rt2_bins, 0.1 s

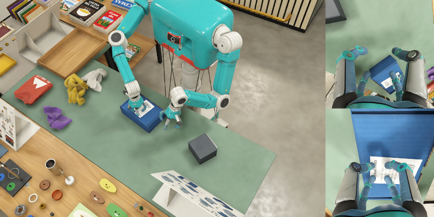R 463 4 83, 1 -1 -100, -75 66 -1, 34, tips 0 -23 123, 24 0 123, 0 24 123, -23 0 122. L 430 238 164, 28 -12 -95, 92 32 23, 73, tips 0 43 123, 43 0 123, 0 -43 123, -43 0 123. Base. Camera 951 882 1501, -35 -45 -82, -71 70 -8

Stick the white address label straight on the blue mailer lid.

0 128 128 128 128 128 128 186 128 128 128 128 128 128 128 128 128 128 128 128 128 128 128 128 128 128 107 128 128 128 128 128 128 128 128 128 128 128 128 128 128 128
